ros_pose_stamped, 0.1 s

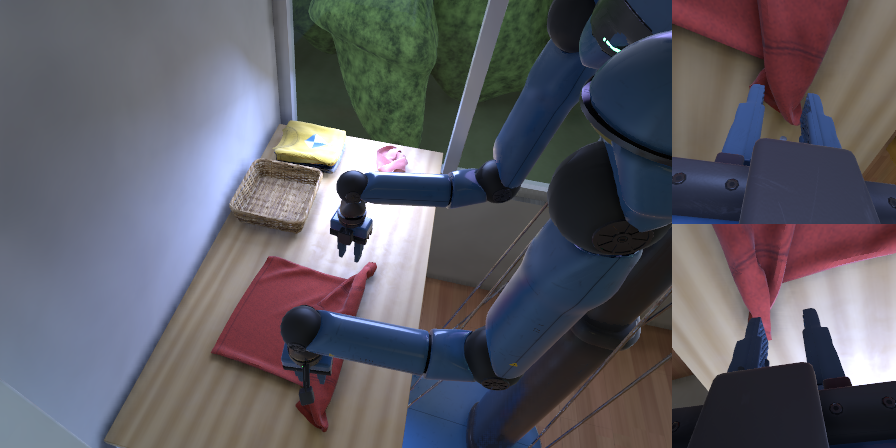R 408 -102 107, -5 7 -100, 99 -11 -6, 32. L 394 235 107, -5 -7 -100, -99 -15 6, 33. Base. Camera 256 602 1036, 18 -64 -75, -95 -30 3
right_pose: {position: {x: 0.4076, y: -0.1020, z: 0.1073}, orientation: {x: -0.746, y: -0.665, z: -0.004, w: 0.041}}
right_gripper: {position: 0.0324}
left_pose: {position: {x: 0.3941, y: 0.2345, z: 0.1071}, orientation: {x: 0.759, y: -0.649, z: 0.003, w: 0.042}}
left_gripper: {position: 0.0334}
base: {forward: 0.0000, left: 0.0000, turn_left: 0.000}

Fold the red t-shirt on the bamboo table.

right_pose: {position: {x: 0.4194, y: -0.0807, z: 0.1074}, orientation: {x: -0.779, y: -0.624, z: 0.006, w: 0.070}}
right_gripper: {position: 0.0354}
left_pose: {position: {x: 0.4083, y: 0.2152, z: 0.1066}, orientation: {x: 0.778, y: -0.625, z: -0.007, w: 0.068}}
base: {forward: 0.0000, left: -0.0002, turn_left: 0.000}
